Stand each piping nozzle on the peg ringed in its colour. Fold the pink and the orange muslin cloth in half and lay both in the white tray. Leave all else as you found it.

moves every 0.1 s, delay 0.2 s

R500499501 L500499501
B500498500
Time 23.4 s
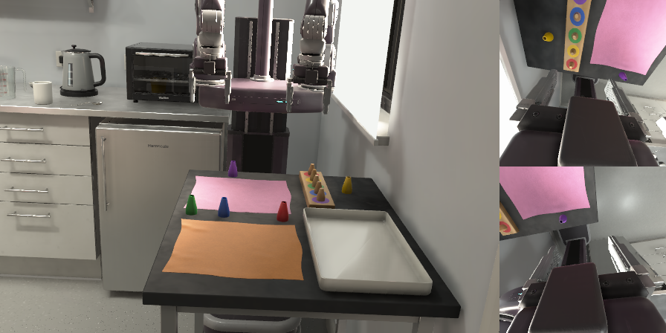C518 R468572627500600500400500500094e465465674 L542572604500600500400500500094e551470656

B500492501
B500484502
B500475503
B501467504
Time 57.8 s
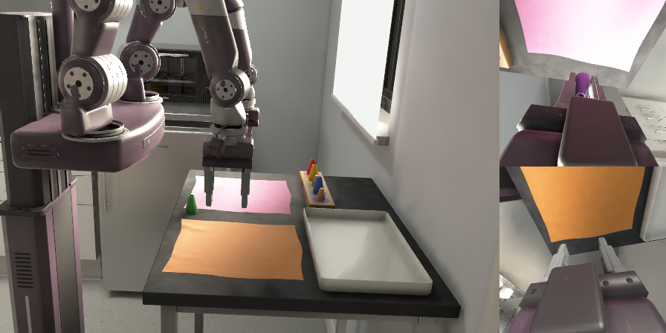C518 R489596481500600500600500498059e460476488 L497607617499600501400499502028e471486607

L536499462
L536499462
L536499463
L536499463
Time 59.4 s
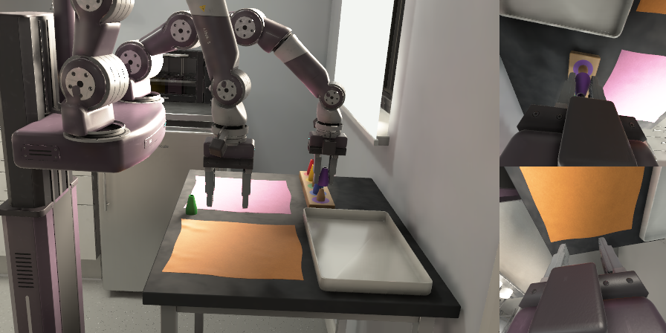C518 R489596481500600500600500498059e460476488 L551611566500600501400500501028e496513576

L499523501
L499525501
L499520500
L498513500
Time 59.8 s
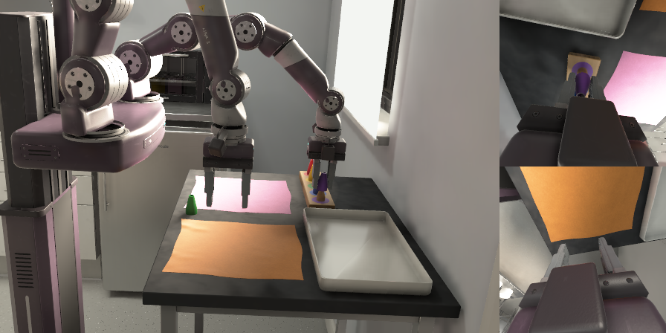C518 R489596481500600500600500498059e460476488 L551617567499600501400499501028e497517576

L499505500500500499513
hold
hold
hold
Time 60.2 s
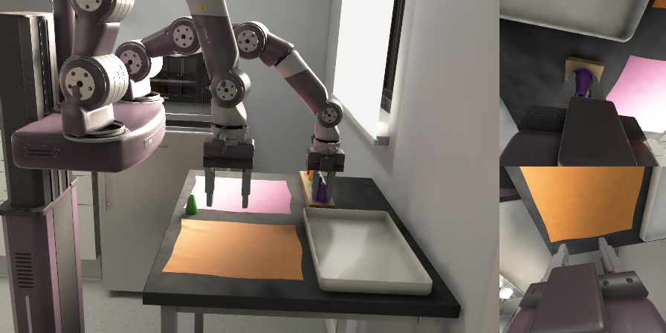C518 R489596481500600500600500498059e460476488 L551623566500600501400500501034e498522576

L499498501
hold
hold
hold
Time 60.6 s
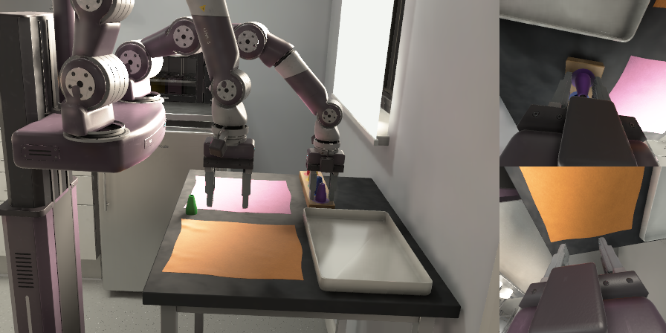C518 R490596481500600500600500498059e460476488 L551623566500600501400500501041e498522576

hold
hold
hold
L499499501
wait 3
L499484501
L497468500
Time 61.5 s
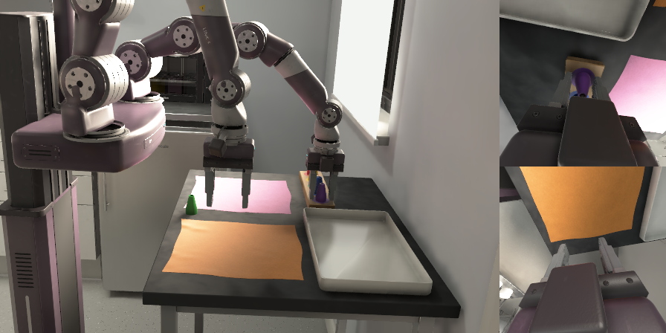C518 R489596481500600500600500498059e460476488 L551623567500600501400500501041e498522576

L488461498
L478464496500500500503
L464477494
L452492492
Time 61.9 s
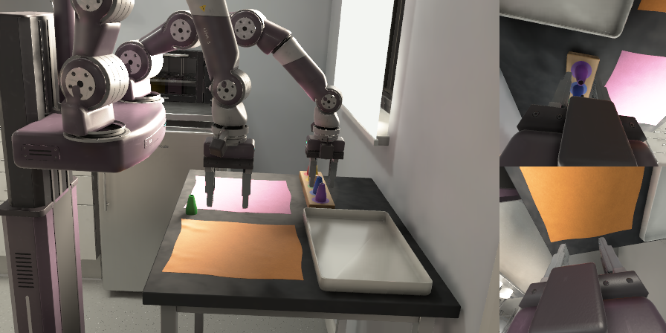C518 R489596481500600500600500498059e460476488 L549612566500600501400500501041e495512576

L448499490
L447500490500500501503
L447500490
L447500491
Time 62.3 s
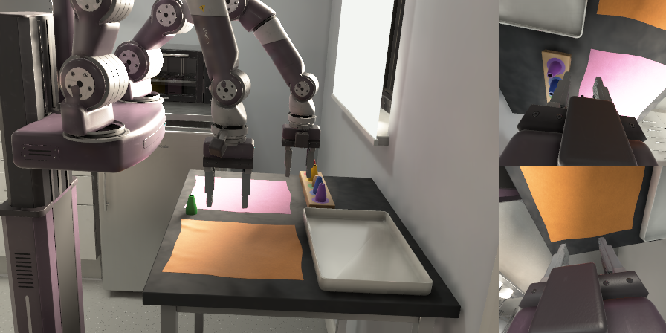C518 R489596481500600500600500498059e460476488 L531606562501600500400501501044e485498574

L446500491
L446499490500500501503
L447500490
L447500491
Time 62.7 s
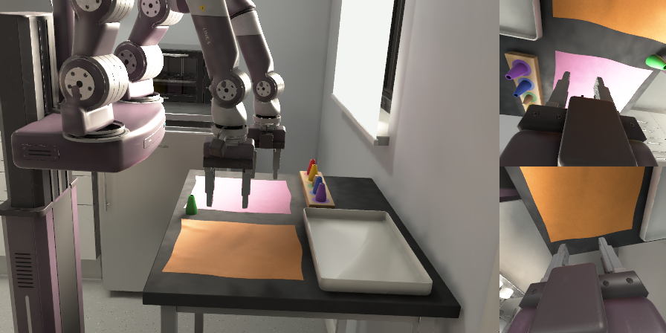C518 R489596481500600500600500498059e460476488 L508607557501600500400501501047e474490570

L447500491
L448501490499500501504
L449505491
L454510492
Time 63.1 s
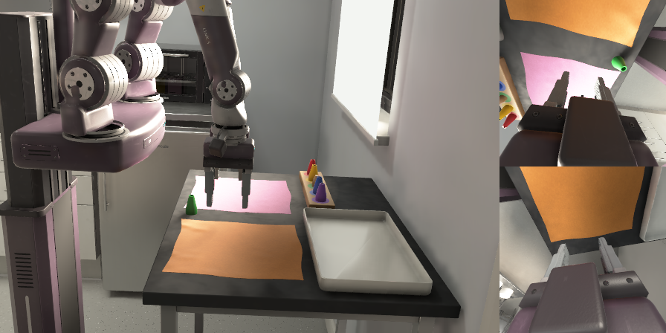C518 R489596481500600500600500498059e460476488 L486607551501600501400501501050e463485565

L469516495
L485519499
L495513500500500501500
hold
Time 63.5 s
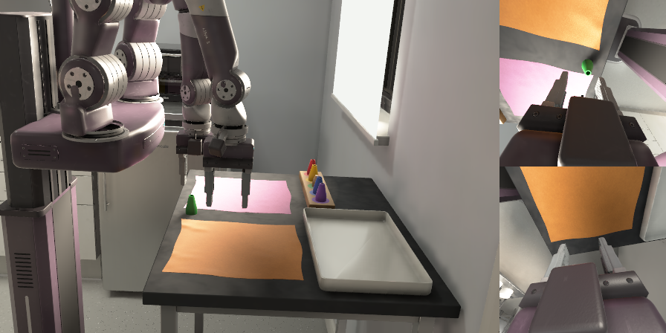C518 R489596481500600500600500498059e460476488 L468611547501600500400501501054e456486558

hold
hold
L498509499
L498519498
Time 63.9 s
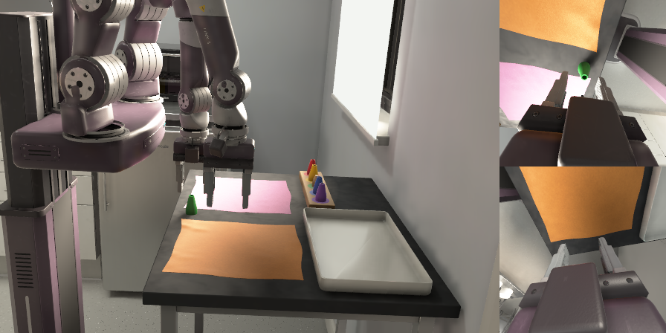C518 R489596481500600500600500498059e460476488 L467615547500600500400500501054e457489556

L498522499
L499520500
L499517500
L499514501499500499460
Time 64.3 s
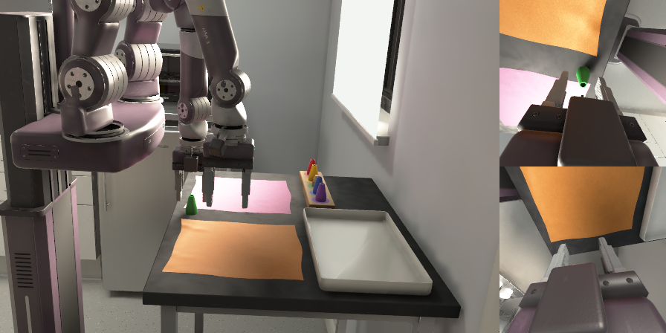C518 R489596481500600500600500498059e460476488 L466622546500600500400500501054e460495552

L499508501499500499460
L499503501500500500460
L499500500500500500471
hold
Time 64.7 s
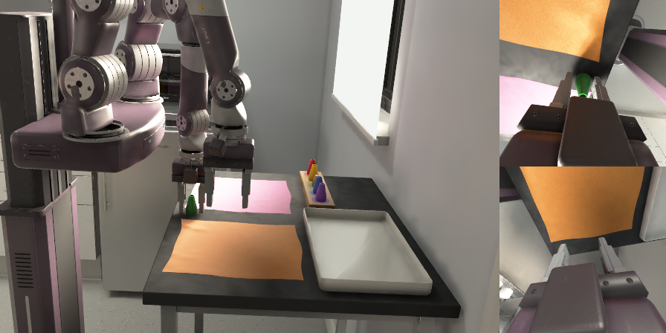C518 R489596481500600500600500498059e460476488 L466628546500600500400500501029e461501551

hold
hold
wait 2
L500484501
Re499500500 L501468502e495469508
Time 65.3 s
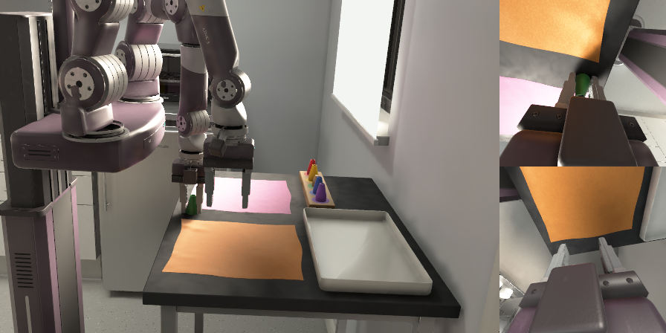C518 R489596481500600500600500498059e460476488 L466628546500600500400500501029e461501551

L503457503
L508454505
L522466513
L536481521
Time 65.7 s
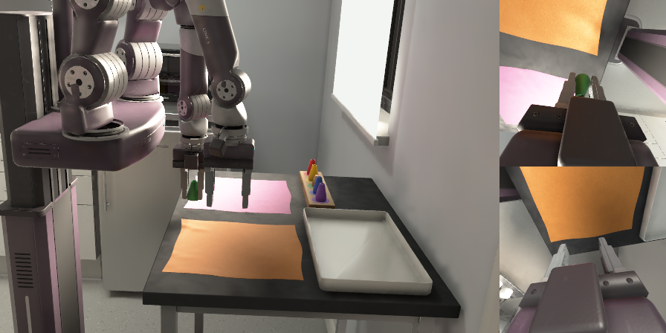C518 R489596481500600500600500498059e460476488 L467616546501600499400501501029e458490555

L545492524
L548498525501500500500
L547500525
L547499525
